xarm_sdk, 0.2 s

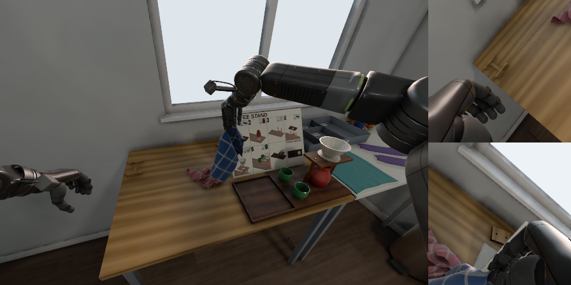R 620 -137 1081, 0 -1 -100, 99 12 0, 0, tips 14 40 124, 21 51 126, 5 50 125, -12 47 122, -28 49 110. L 476 333 952, 0 0 -100, -98 20 1, 44, tips 15 -17 124, 21 -77 126, 4 -76 126, -12 -77 122, -27 -79 109. Base. Camera 126 -12 1353, 82 -13 -55, -14 -99 1
right.set_servo_cartesian([619.9, -137.3, 1081.0, -180.0, 0.4, 96.9])
right.set_gripper_position(0)
right.move_thumb(14.2, 40.0, 124.3)
right.move_index(20.5, 50.7, 125.7)
right.move_middle(4.6, 49.7, 124.9)
right.move_ring(-12.5, 47.5, 122.0)
right.move_little(-28.0, 49.1, 109.7)
left.set_servo_cartesian([475.7, 332.7, 951.6, 179.7, 0.0, -101.6])
left.set_gripper_position(394)
left.move_thumb(15.3, -16.9, 124.5)
left.move_index(21.0, -76.6, 125.6)
left.move_middle(4.0, -76.2, 125.6)
left.move_ring(-12.3, -77.1, 121.8)
left.move_little(-27.2, -78.8, 109.1)
base.move(0.0, 0.0, 0.0)

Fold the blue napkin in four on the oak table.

right.set_servo_cartesian([609.0, -86.8, 1081.8, -179.9, 0.5, 96.4])
right.move_thumb(18.6, 69.4, 110.1)
right.move_index(19.3, 32.4, 117.3)
right.move_middle(5.1, 42.1, 120.4)
right.move_ring(-12.5, 47.4, 122.0)
right.move_little(-27.9, 49.0, 109.7)
left.set_servo_cartesian([475.6, 332.7, 951.9, 179.7, 0.0, -101.6])
left.move_thumb(15.1, -16.5, 124.4)
left.move_middle(4.1, -76.4, 125.6)
left.move_little(-27.1, -78.9, 109.1)
